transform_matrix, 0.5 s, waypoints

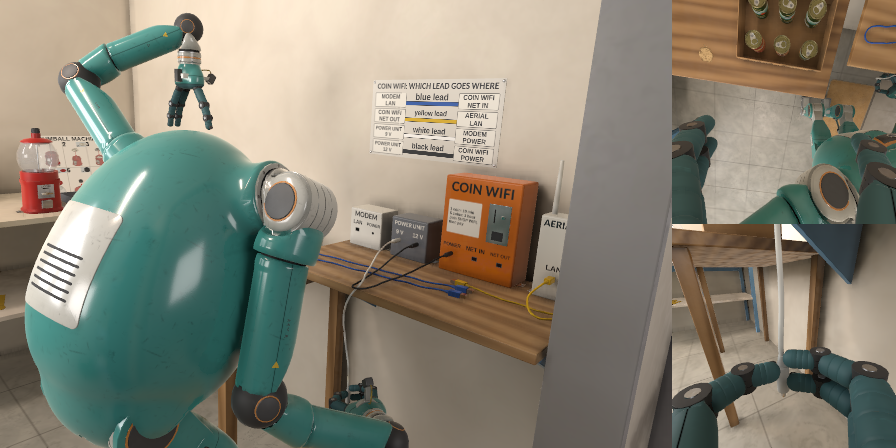R 330 -182 559, 55 82 -14, 83 -55 2, 3, tips 0 -12 130, 12 7 131, -12 10 131. L 276 333 1167, 0 0 -100, 0 -100 0, 126, tips 0 75 145, 12 -74 147, -12 -74 147. Base. Camera -534 -771 1209, 78 59 -22, 61 -79 4
right matrix: 0.056 0.834 0.549 0.330 0.129 -0.551 0.825 -0.182 0.990 0.025 -0.138 0.559; gripper: 0.003; thumb: 0.000 -0.012 0.130; index: 0.012 0.007 0.131; middle: -0.012 0.010 0.131
left matrix: 1.000 0.000 0.000 0.276 0.000 -1.000 0.000 0.333 0.000 0.000 -1.000 1.167; gripper: 0.126; thumb: 0.000 0.075 0.145; index: 0.012 -0.074 0.147; middle: -0.012 -0.074 0.147
base: 0.000 0.000 0.000

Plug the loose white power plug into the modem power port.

right matrix: 0.057 0.834 0.549 0.235 0.119 -0.552 0.825 -0.266 0.991 0.019 -0.131 0.681; gripper: 0.000; thumb: 0.000 0.012 0.110; index: 0.012 -0.012 0.116; middle: -0.012 -0.013 0.116
